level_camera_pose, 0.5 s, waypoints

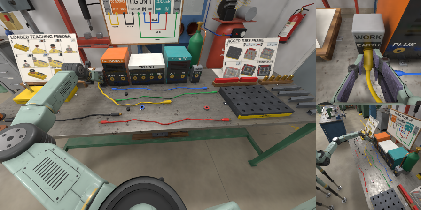R -403 421 679, -3 67 74, 100 0 5, 21. Base. Camera 502, 0 70 72, 100 0 0
R399605420497567574600500505021 B500500500

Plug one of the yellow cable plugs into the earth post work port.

R399606422496566575600500505000
